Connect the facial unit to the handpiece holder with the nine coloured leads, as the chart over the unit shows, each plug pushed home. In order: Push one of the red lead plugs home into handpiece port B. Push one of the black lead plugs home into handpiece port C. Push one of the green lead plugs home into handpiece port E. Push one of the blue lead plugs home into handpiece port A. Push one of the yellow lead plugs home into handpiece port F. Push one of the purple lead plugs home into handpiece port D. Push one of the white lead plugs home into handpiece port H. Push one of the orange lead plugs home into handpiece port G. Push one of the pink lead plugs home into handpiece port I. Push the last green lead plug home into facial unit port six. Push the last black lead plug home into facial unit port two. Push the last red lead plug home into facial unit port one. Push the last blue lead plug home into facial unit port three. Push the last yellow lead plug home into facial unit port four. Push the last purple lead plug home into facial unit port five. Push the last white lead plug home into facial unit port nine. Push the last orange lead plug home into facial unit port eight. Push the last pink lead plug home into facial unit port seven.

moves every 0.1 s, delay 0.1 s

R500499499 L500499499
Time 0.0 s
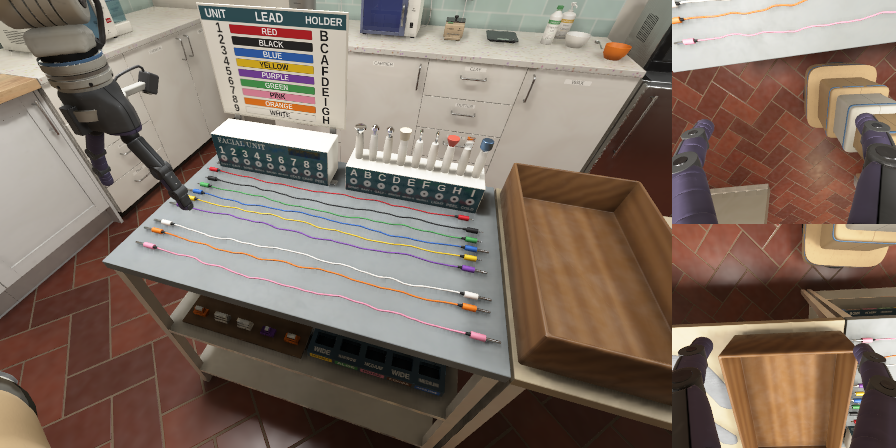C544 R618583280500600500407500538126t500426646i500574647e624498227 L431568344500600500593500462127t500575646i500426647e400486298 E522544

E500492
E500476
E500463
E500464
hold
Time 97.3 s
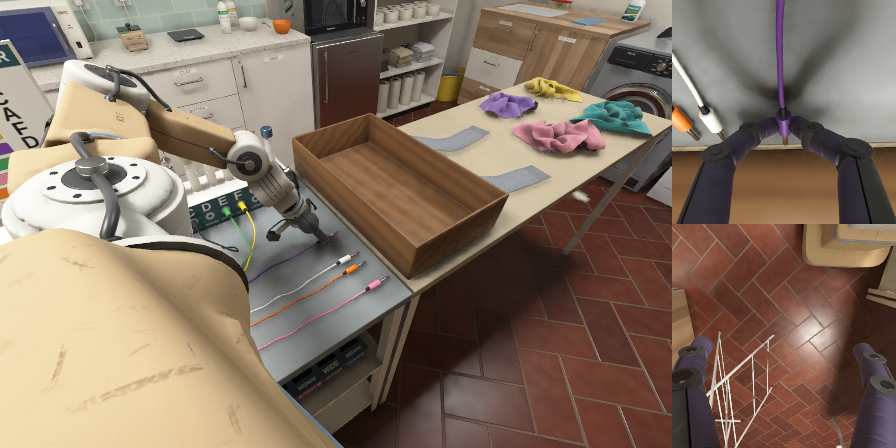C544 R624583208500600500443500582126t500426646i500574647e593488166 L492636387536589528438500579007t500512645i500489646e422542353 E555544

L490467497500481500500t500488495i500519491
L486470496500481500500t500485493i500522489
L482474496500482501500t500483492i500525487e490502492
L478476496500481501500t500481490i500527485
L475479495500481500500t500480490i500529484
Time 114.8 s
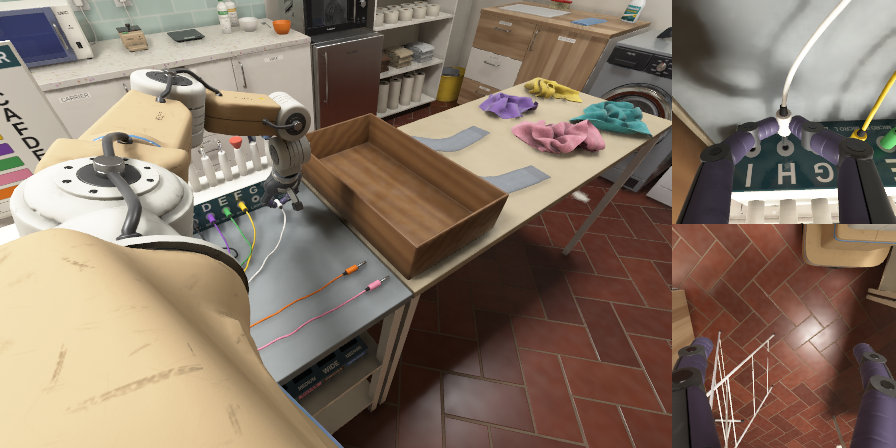C544 R624583208500600500443500582126t500426646i500574647e593488166 L462634414474589537417500444008t500512646i500488646e441546361 E555544

L497499503
L496499505t500486493i500519491
L497498504500499499500t500486494
L497498504
L496498505501500500500
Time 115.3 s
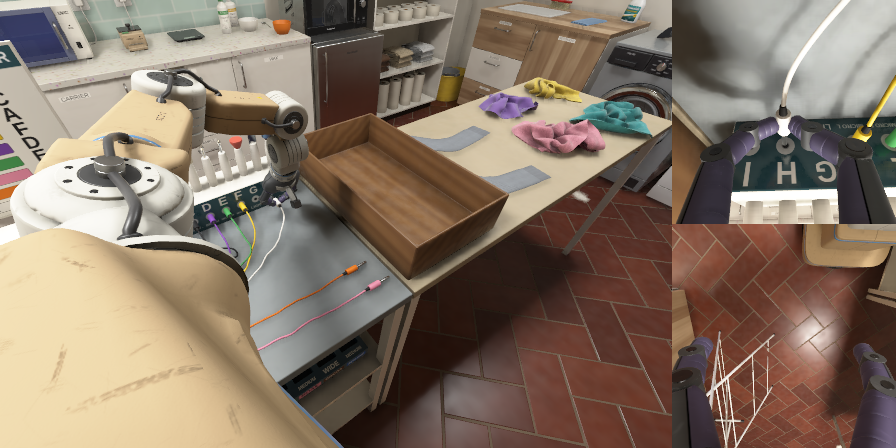C544 R624583208500600500443500582126t500426646i500574647e593488166 L461634417475589537418500443007t500511646i500488646e441547361 E555544

L495498505
L496498504
L498498502
Li500520490
L499498500t500483492i500525488
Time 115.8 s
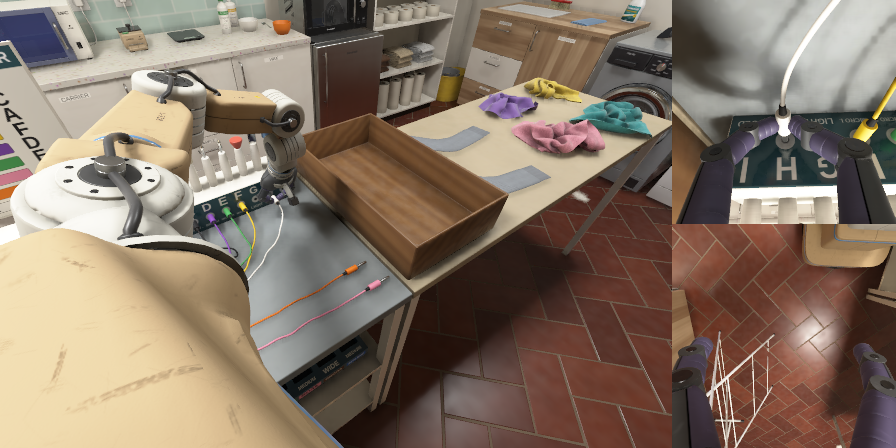C544 R624583208500600500443500582126t500426646i500574647e593488166 L459634419475589538417500444007t500511646i500488646e441547362 E555544

Lt500480489i500529484
hold
Lt500491496i500513494
Lt500501500i500499500
Lt500503500i500497500
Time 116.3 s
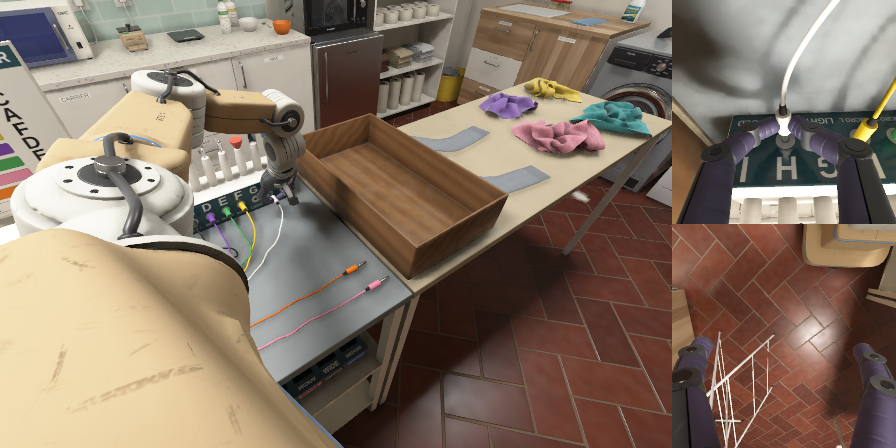C544 R624583208500600500443500582126t500426646i500574647e593488166 L459634419475589538417500444008t500512646i500488646e441547361 E555544

Lt500504500i500495500
Lt500506500i500494500
Lt500506500
Lt500503500
hold
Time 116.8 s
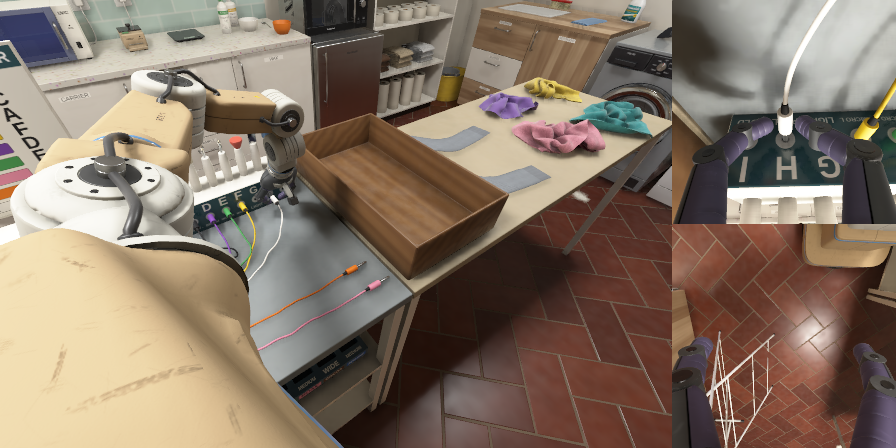C544 R624583208500600500443500582126t500426646i500574647e593488166 L459634419475589538417500444022t500520646i500481646e441547361 E555544

L500498498
hold
L500500499
L500501499
L500501499500501500500
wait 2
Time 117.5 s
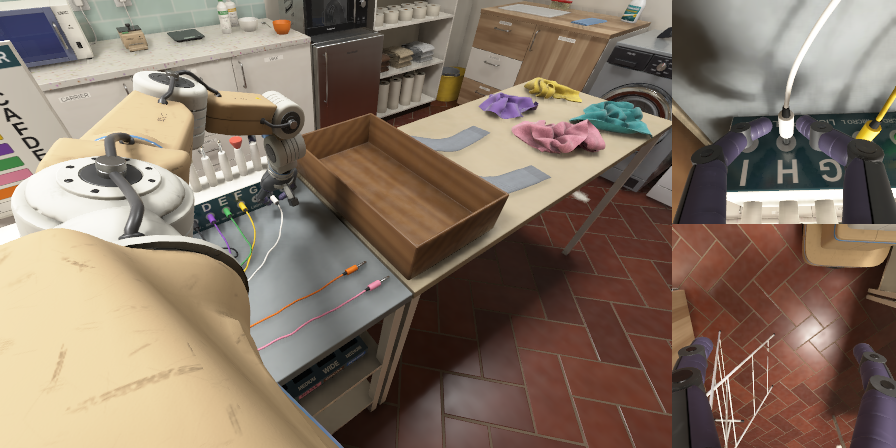C544 R624583208500600500443500582126t500426646i500574647e593488166 L459635420475589538417500444022t500519646i500481646e441547361 E555544

L499498497
L499498496
hold
hold
L499498499
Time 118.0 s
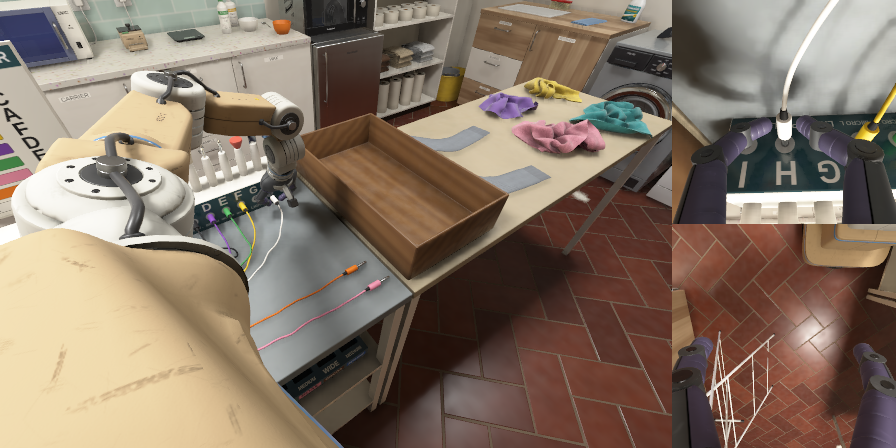C544 R624583208500600500443500582126t500426646i500574647e593488166 L459635419475589538417500444022t500519646i500481646e441547361 E555544

hold
Lt500496500i500504500
hold
Lt500496500
Lt500496500i500504500
Lt500496500i500504500
Lt500496500
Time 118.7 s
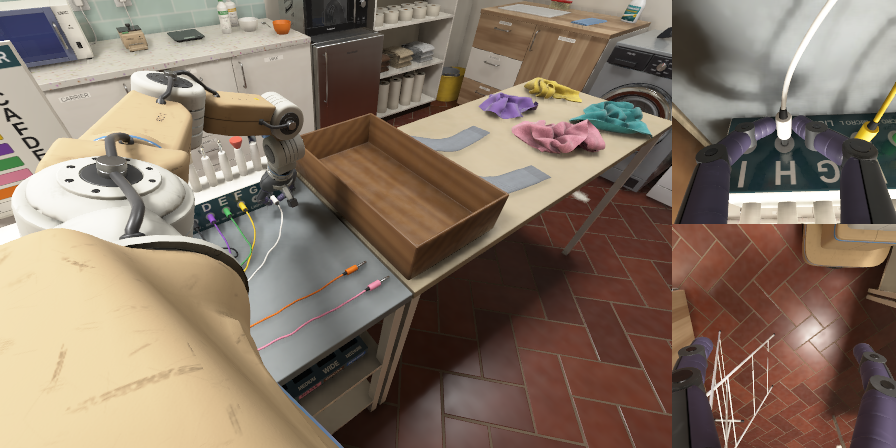C544 R624583208500600500443500582126t500426646i500574647e593488166 L459635419475589538417500444012t500514646i500486646e441547361 E555544

Lt500495498i500508497
Lt500485492i500523488
L499498500t500476486i500535478
L496498504t500478487i500533480
L493498510500499500500t500477487i500535479
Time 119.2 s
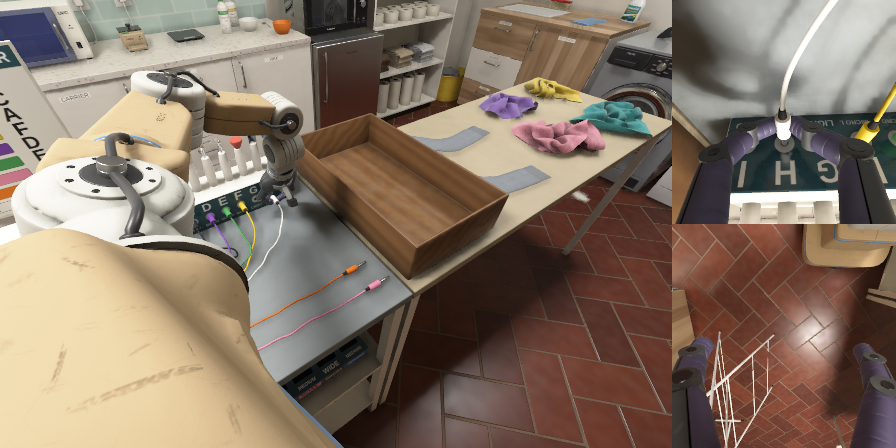C544 R624583208500600500443500582126t500426646i500574647e593488166 L458635420475589538417500444008t500511645i500488645e441547361 E555544

L490498513t500476487i500536478
L490498513t500475486i500537476
L490498512
hold
L498498502i500537477
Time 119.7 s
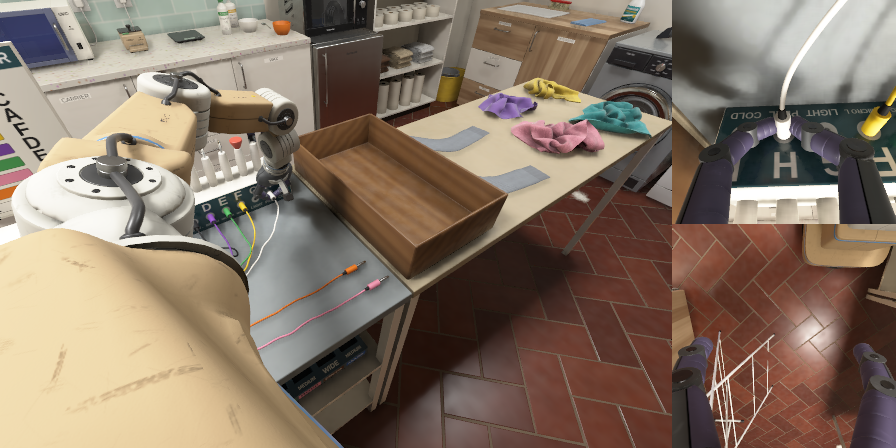C544 R624583208500600500443500582126t500426646i500574647e593488166 L456635424475590537417500444007t500511645i500488645e442548362 E555544

L499497499
L500497498
L501497497
hold
hold
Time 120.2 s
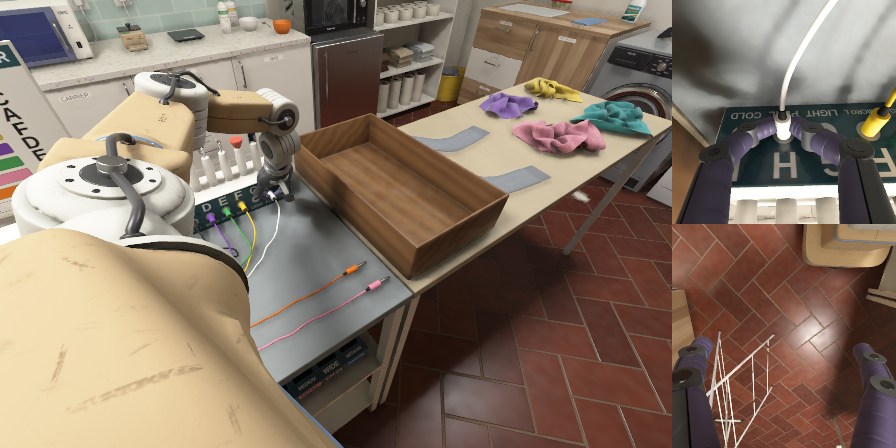C544 R624583208500600500443500582126t500426646i500574647e594488165 L456635423475589537417500444007t500511645i500488645e442547361 E555544

hold
hold
L500497498t500487494i500520491
Lt500499500i500501500
Lt500502500i500498500
Lt500503500i500497500
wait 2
L501486496t500503500i500497500
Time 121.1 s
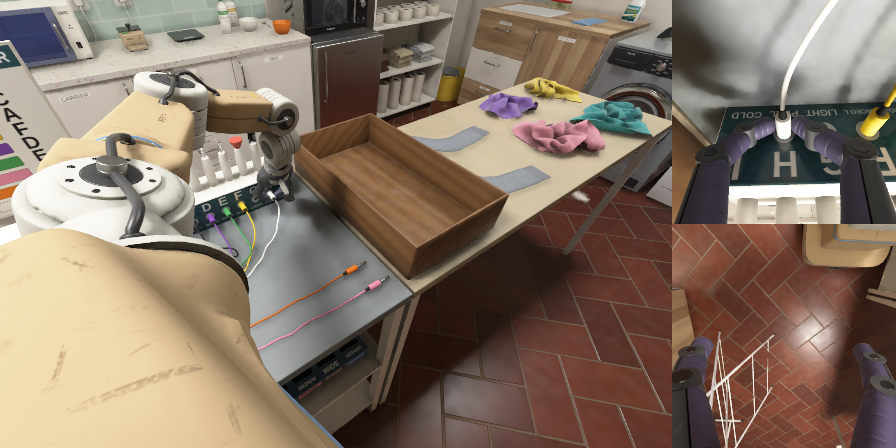C544 R624583208500600500443500582126t500426646i500574647e593488166 L456635423475589537417500444015t500515645i500484646e442547361 E555544

L504474493500501500500t500504500i500496500
L509474487500508500500t500504500
L514480480500515500500t500503501
L516486477500517500500
L517491476500518500500i500499501
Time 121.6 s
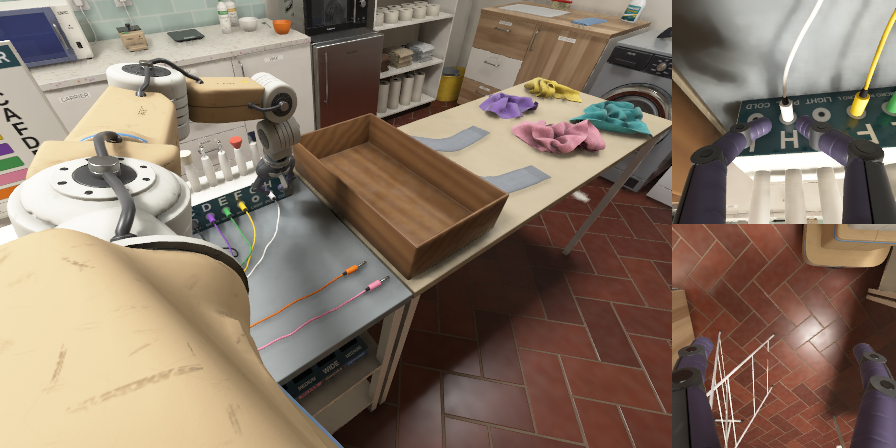C544 R624583208500600500443500582126t500426646i500574647e593488166 L461624417481589541410500457023t500520646i500481646e433543359 E555544

L519494476500518500500t500501500
L519496475499518500500
L518497475499518500500
L519498475500519500500
L520498475500519500500
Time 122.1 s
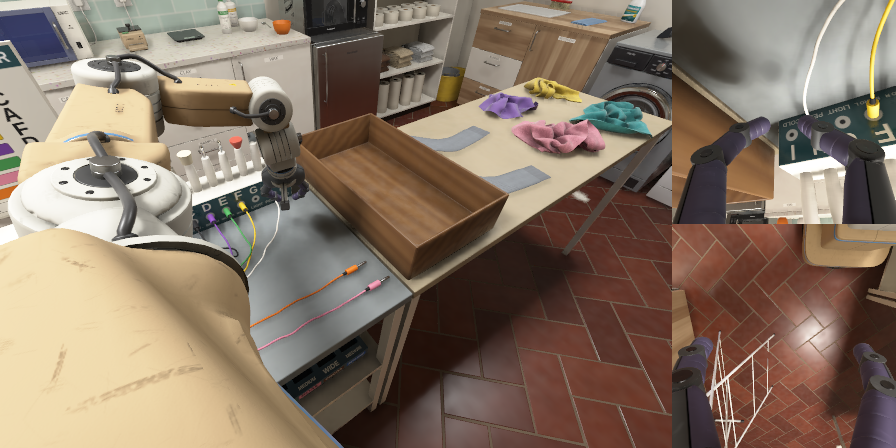C544 R624583208500600500443500582126t500426646i500574647e593488166 L472622404496589545400500490025t500521646i500480647e427541356 E555544

L519498476499518500500
L519499476499518499500
L519500476500518499500
L519500476500518500500
L519501476499518500500
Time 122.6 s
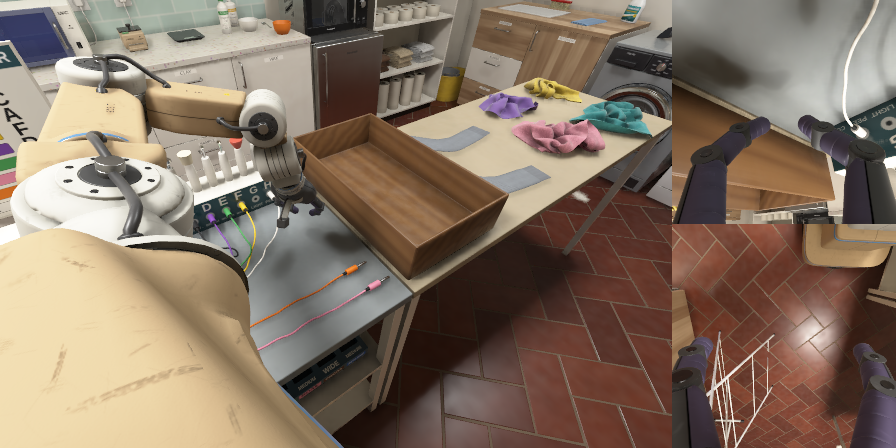C544 R624583208500600500443500582126t500426646i500574647e594488166 L483623391511589544403500525025t500521646i500480647e425540355 E555544

L519501477499518500500
L519501477500518500500
L520502476500519499500
L519503477500518499500
L518504477500518500500
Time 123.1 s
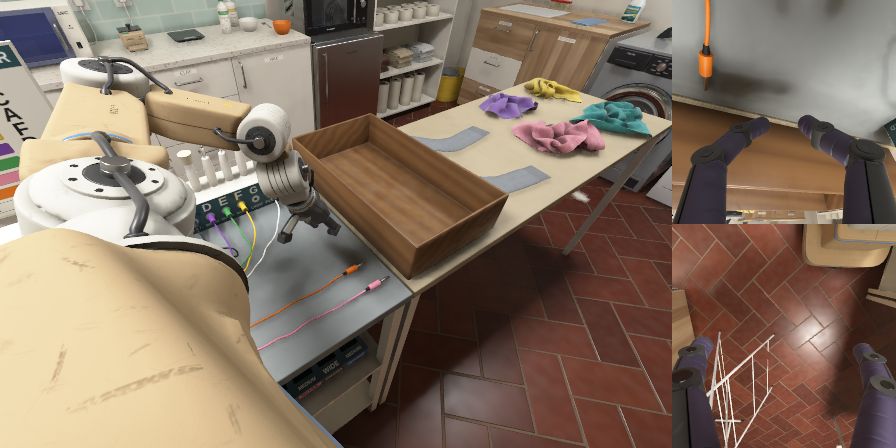C544 R624583208500600500443500582126t500426646i500574647e593488166 L494625379525589538417500556025t500521646i500480647e426541356 E555544

L519505477500519500500
L519507477499519500500
L518509478499517499500
L514510483500512499500
L508511489500507500500
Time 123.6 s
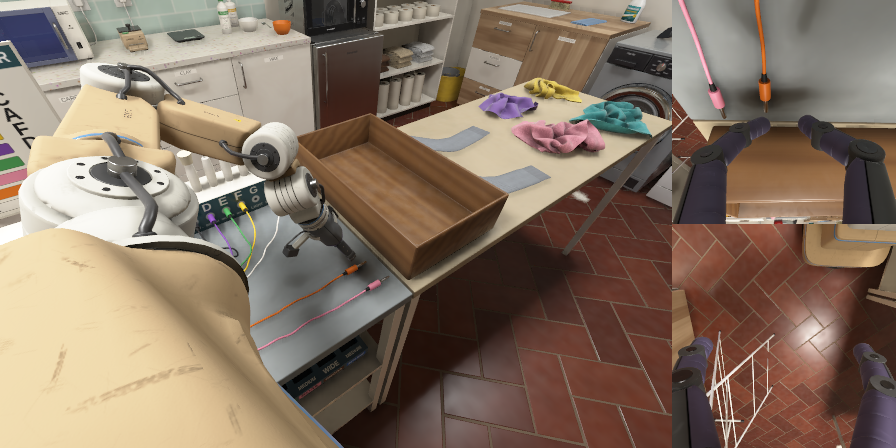C544 R624583208500600500443500582126t500426646i500574647e593488166 L505629367536589527440500580025t500521646i500480647e430544358 E555544

L503507494
L500501498500501499500
hold
L499498499500500500500
L500499499
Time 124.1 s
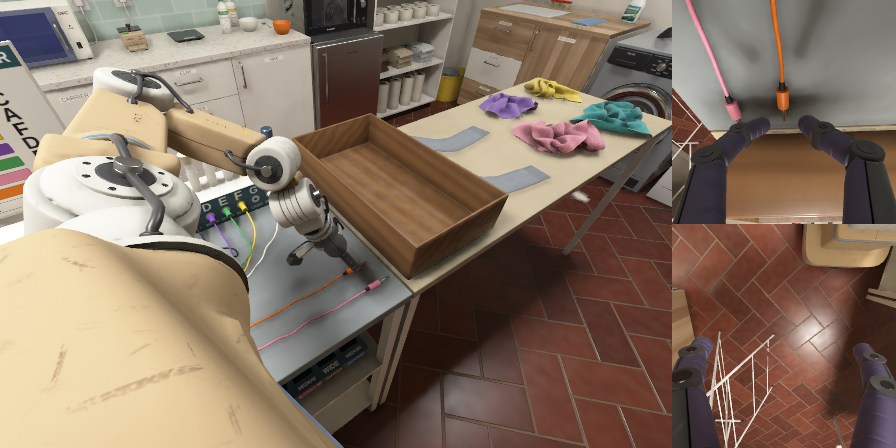C544 R624583208500600500443500582126t500426646i500574647e593488166 L507632365538589525444500583025t500521646i500480647e431545358 E555544

hold
L500500499t500499500i500502499
L502508500t500496499i500507498
L504517501t500499500i500501500
L503519501t500496499i500506499
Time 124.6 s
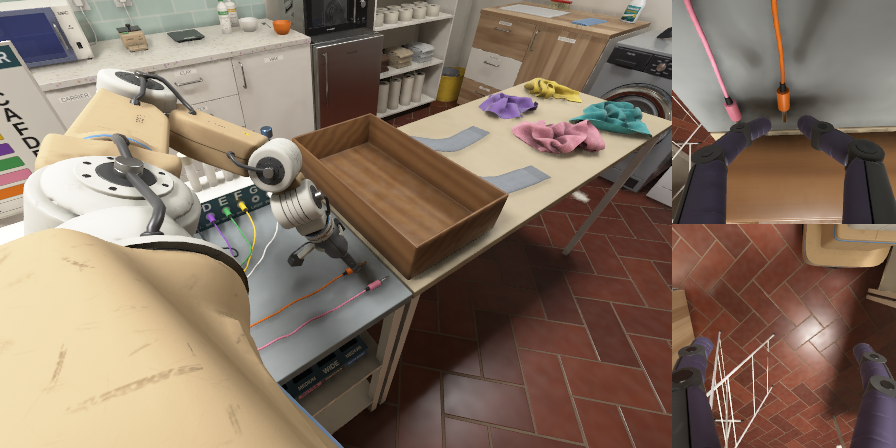C544 R624583208500600500443500582126t500426646i500574647e593488166 L508635365538589525444500583020t500519646i500483646e433547359 E555544

L500516500t500500501i500498501
L499511499
L499508498
hold
L499502498t500501500
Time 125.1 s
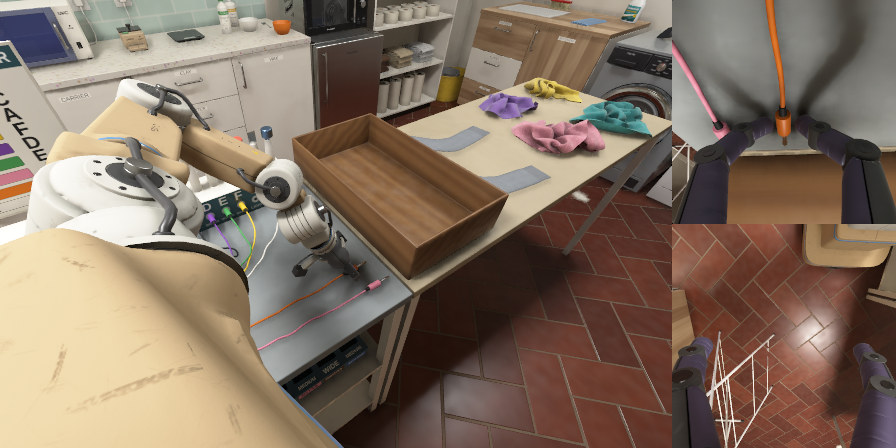C544 R624583208500600500443500582126t500426646i500574647e594488166 L508642366538589526444500583020t500519646i500482647e434550359 E555544

hold
hold
Lt500495500i500504500
hold
Li500505500
Lt500495500i500505500
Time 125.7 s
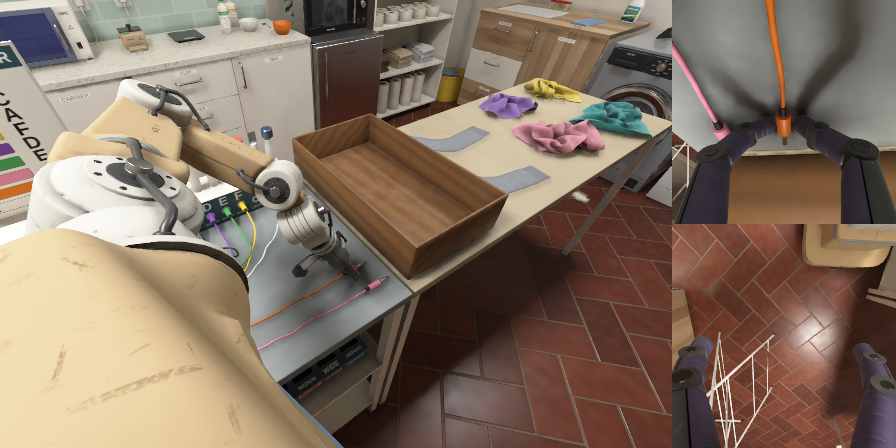C544 R624583208500600500443500582126t500426646i500574647e594488166 L508642366538589526444500583014t500516646i500486646e434550359 E555544

Lt500495500i500505500
Lt500495500i500505500
Lt500496498i500506498
Lt500488494i500517491
Lt500480490i500527484
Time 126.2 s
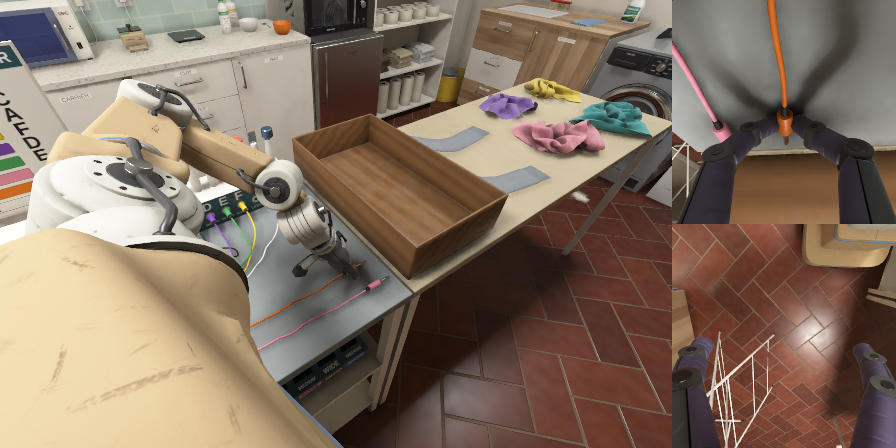C544 R624583208500600500443500582126t500426646i500574647e594488166 L508642366538589526444500583009t500514646i500489646e434550359 E555544

Lt500479489i500528483
L499500498
L499493498500499500500t500480490
L498485499500496500500
L496476501500489500500t500482492i500524487
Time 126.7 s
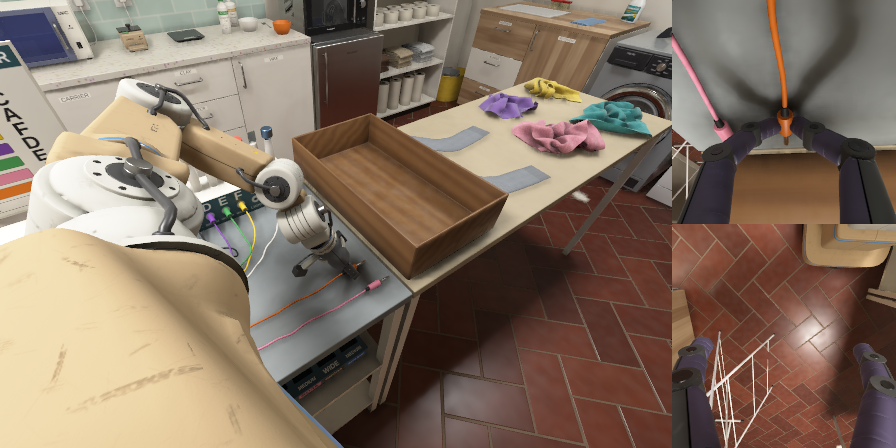C544 R624583208500600500443500582126t500426646i500574647e593488166 L508639366537589527442500581007t500513645i500490645e434549359 E555544

L493471503500484500500t500489496i500515493
L489473506500482500500t500487495i500518492
L484476510500481500500t500485493i500521490
L481480512500481501500t500482491i500524487
L479483513500481501500t500481491i500527485
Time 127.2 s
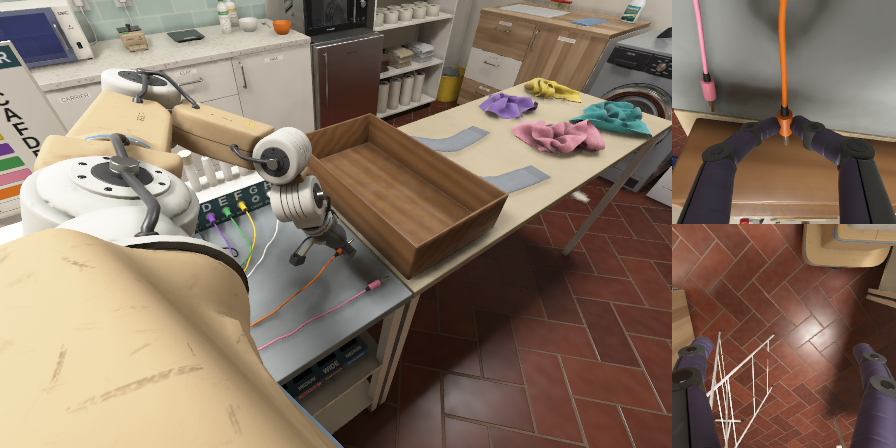C544 R624583208500600500443500582126t500426646i500574647e593488166 L501627370527589537419500558007t500513645i500490646e433545359 E555544

L477486515500481500500t500480490i500528484
L477489516501482500500
L476492516501482501500t500486494i500521490
L476494516500481501500t500488495i500518492
L476495516500481501500t500490496i500515493
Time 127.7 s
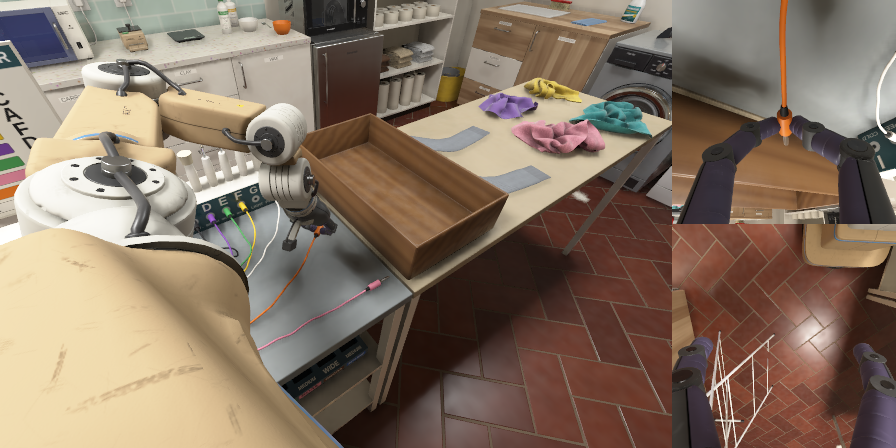C544 R624583208500600500443500582126t500426646i500574647e593488166 L488622379512589544404500527007t500513645i500490646e430542358 E555544

L475497516500481500500t500491496i500513494
L475499517500482500500
L476500517501482501500
L477501517501482501500
L476503517500481500500
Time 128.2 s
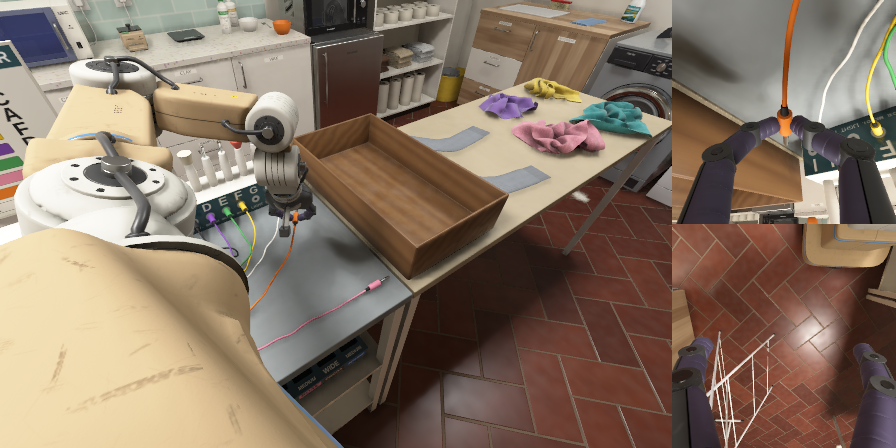C544 R624583208500600500443500582126t500426646i500574647e593488166 L474622389496589545400500492008t500513646i500489646e428541357 E555544

L477505517500481500500
L477506517501482500500
L478507518501482500500t500490496i500515494
L479509518500482500500t500488495i500518492
L481512518500483500500t500485494i500521490
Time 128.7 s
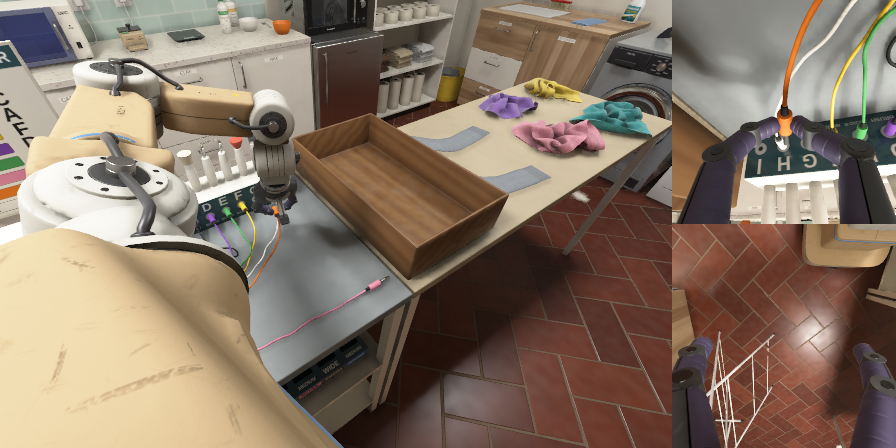C544 R624583208500600500443500582126t500426646i500574647e594488166 L462627400481589541410500457007t500513646i500490646e429543357 E555544

L482513518501485500500t500483492i500523487
L483513517501490501500t500482491i500526485
L487511514t500480490i500529483
L492506508
hold
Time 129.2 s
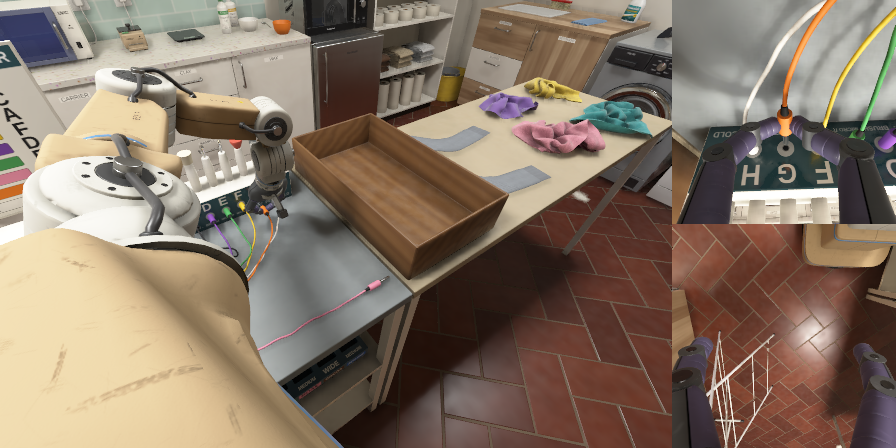C544 R624583208500600500443500582126t500426646i500574647e593488166 L454634408474589537417499444006t500513645i500490646e432545358 E555544

Lt500483491i500525486
Lt500489495i500516492
L499498499t500490496i500515493
L498498502t500488494i500518491
L496498505501500499500t500487494i500519491
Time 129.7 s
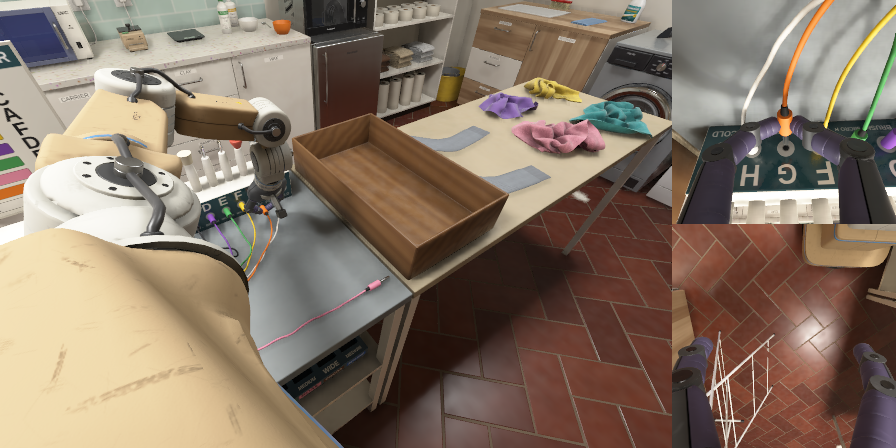C544 R624583208500600500443500582126t500426646i500574647e593488166 L453634409474589538417499444007t500513646i500490646e432545358 E555544

L496498505
L496498504
L496498504
L496498505
L496498505
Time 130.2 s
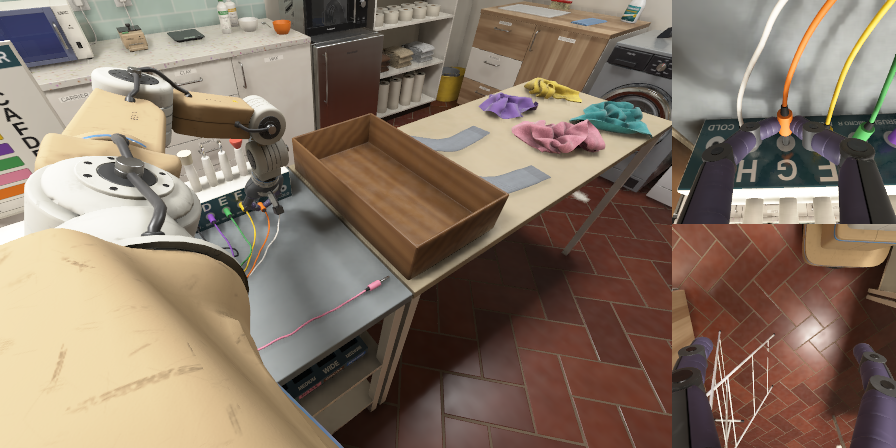C544 R624583208500600500443500582126t500426646i500574647e594488166 L451634412475589538417501444007t500513645i500490646e431545358 E555544

L497498504
hold
L499498500t500485493i500521489
Lt500482491i500525486
Lt500480490i500529483
Lt500483492i500524487
Lt500494498i500508497
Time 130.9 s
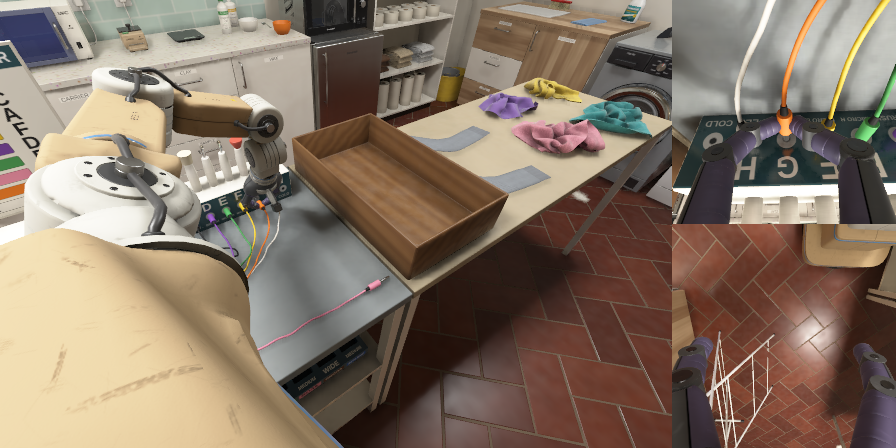C544 R624583208500600500443500582126t500426646i500574647e593488166 L451634414475589538417501444006t500513645i500490646e431545358 E555544

Lt500501500i500499500
Lt500503500i500497500
Lt500505500i500495500
Lt500506500i500493500
hold
Lt500501500
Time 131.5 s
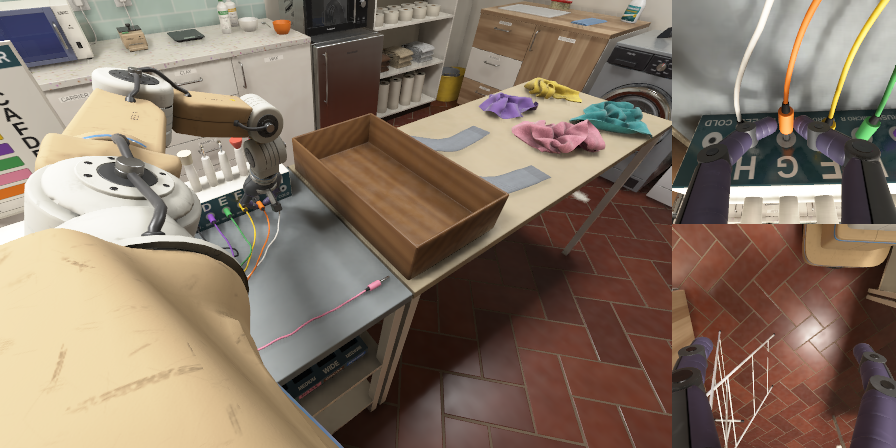C544 R624583208500600500443500582126t500426646i500574647e594488166 L450634414475589538417501444019t500519646i500484646e431545358 E555544

L500498498
hold
L500499498
L500500498
L500501498
L499500498
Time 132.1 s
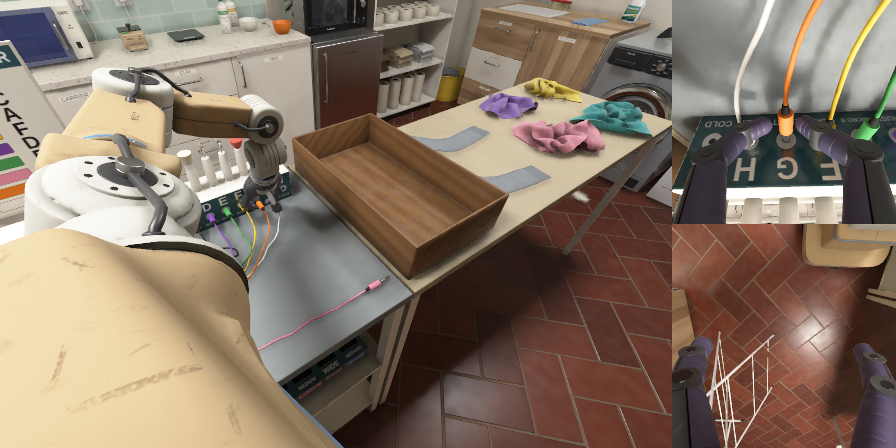C544 R624583208500600500443500582126t500426646i500574647e594488166 L451634414475589538417501444022t500519646i500481646e431545358 E555544

hold
hold
hold
Lt500496500i500504500
hold
Lt500496500
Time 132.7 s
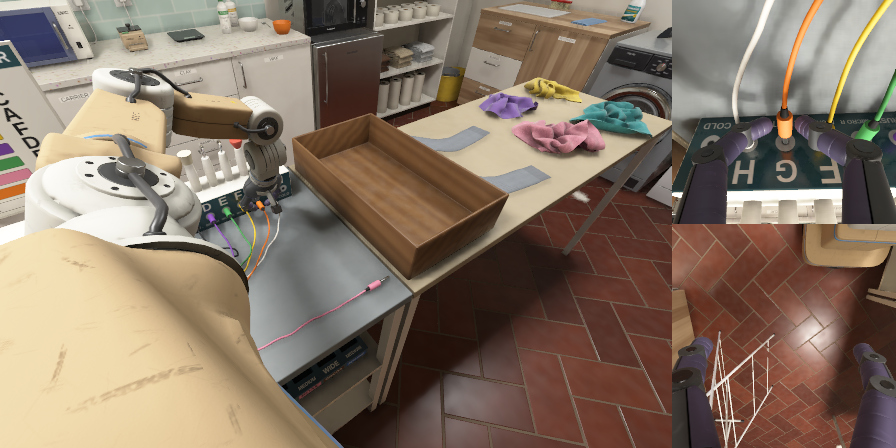C544 R624583208500600500443500582126t500426646i500574647e594488166 L450635413475589538417501444017t500516646i500483646e431545358 E555544

Lt500496500i500504500
Lt500496500i500504500
Lt500498500i500504500
Lt500495498i500507497
Lt500485493i500522489
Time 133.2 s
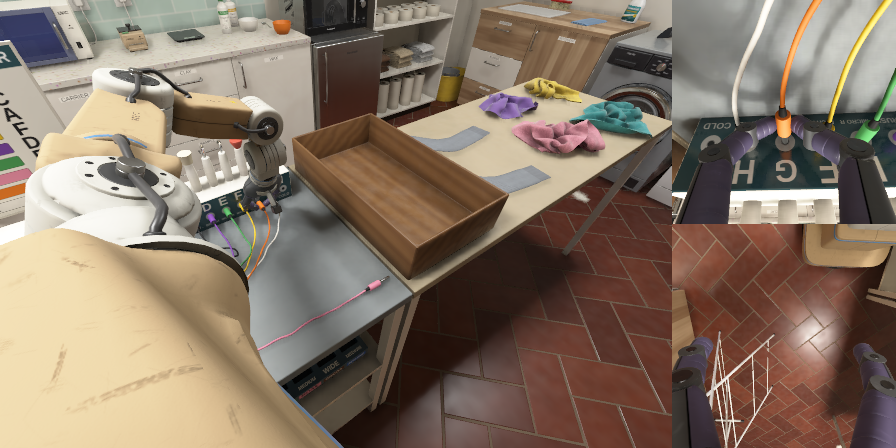C544 R624583208500600500443500582126t500426646i500574647e593488166 L450635413475589538417501444011t500514646i500487647e431545358 E555544

L500499499t500476486i500534479
Li500533480
L498498502t500477488
L494498507t500477488i500534480
L491498512t500476487i500535478
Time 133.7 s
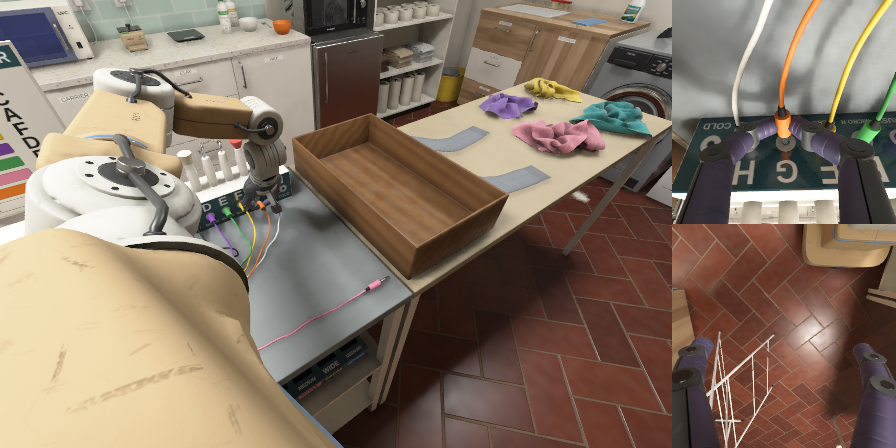C544 R624583208500600500443500582126t500426646i500574647e593488166 L450635415475589538417500445007t500511645i500488645e431545358 E555544

L488499516500499500500
L490499514
L492500512
L496500505
L499499501
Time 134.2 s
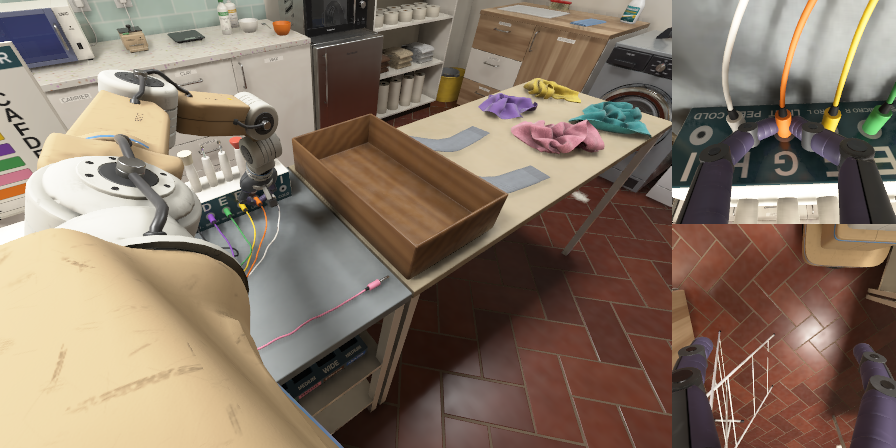C544 R624583208500600500443500582126t500426646i500574647e593488167 L447635419475589537417500444007t500512645i500488645e432546359 E555544

L500499499
L501499498
L501499498
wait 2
Lt500487494i500519491
Lt500499500i500501500
L500498499t500502500i500498500
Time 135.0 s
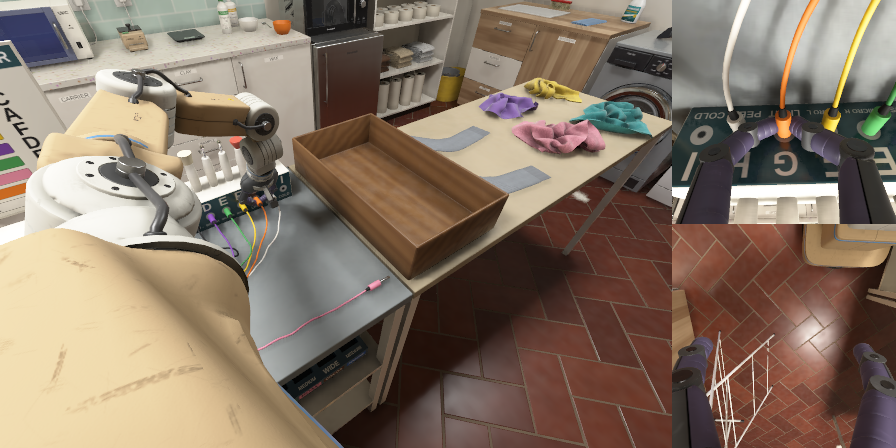C544 R624583208500600500443500582126t500426646i500574647e594488166 L448635418475589538417500444009t500513645i500488646e432545358 E555544

Lt500503500i500497500
L500499499
hold
L500496498t500503500i500497500
L502485496t500505500i500496500
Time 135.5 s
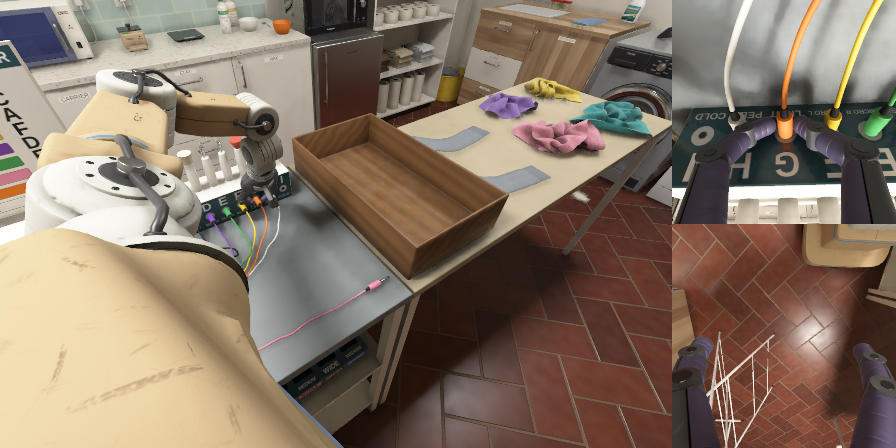C544 R624583208500600500443500582126t500426646i500574647e594488166 L448634418475589538417500444016t500516645i500484646e432545358 E555544

L506475492500501500500i500496501
L513475484500507500500t500502501i500497501
L520480478500513500500i500498501
L524486474500517501500
L526491473500518501500
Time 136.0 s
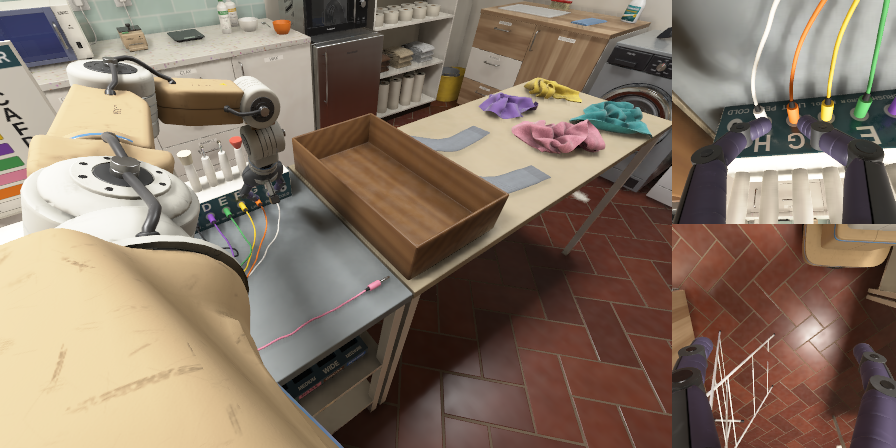C544 R624583208500600500443500582126t500426646i500574647e594488166 L457624409482589542409500459024t500520646i500480647e427541356 E555544

L527495473500519500500t500501500i500499500
L526496473499519500500
L527497473499519500500
L527498474499518500500
L528498473500519500500
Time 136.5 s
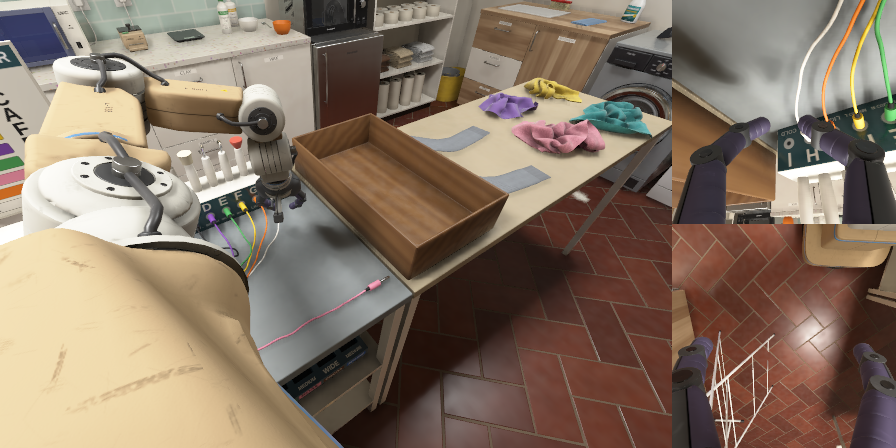C544 R624583208500600500443500582126t500426646i500574647e594488166 L472622395497589545400500493026t500521646i500480647e426540355 E555544

L528499473500519499500
L527500474499518499500
L527500474499518500500
L526500475500518500500
L527501475500519500500
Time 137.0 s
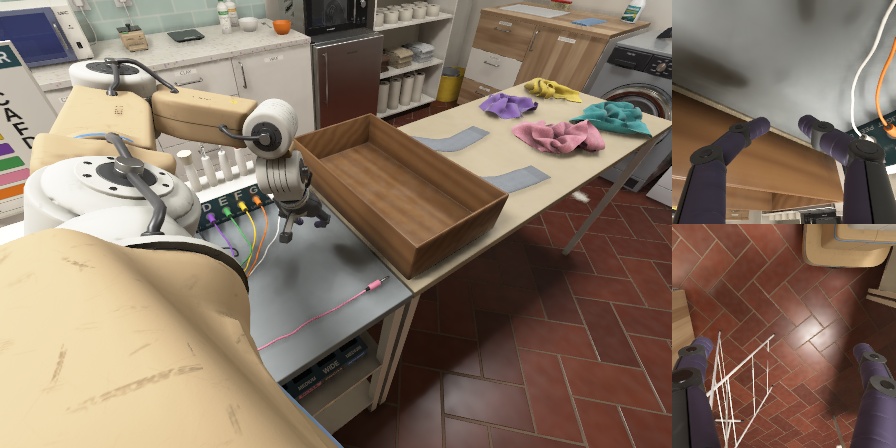C544 R624583208500600500443500582126t500426646i500574647e593488166 L488623381513589544404500529026t500521646i500479647e429542357 E555544

L527501475500519500500
L527501475500518500500
L527502475499519500500
L527503475499519499500
L528504475500519499500e515506505
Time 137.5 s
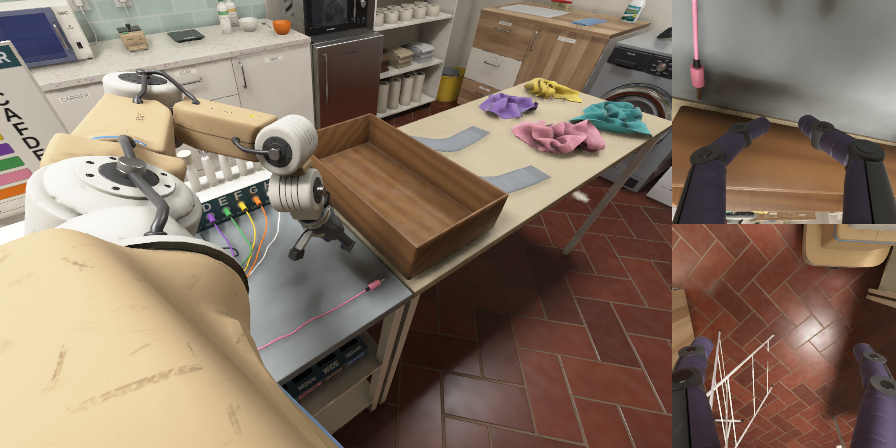C544 R624583208500600500443500582126t500426646i500574647e593488166 L503625367528589536421500561026t500521646i500479647e435547360 E555544

L527504476500518500500
L527506476500518500500
L525509477500517500500
L519511482500513499500
L513512487500507499500
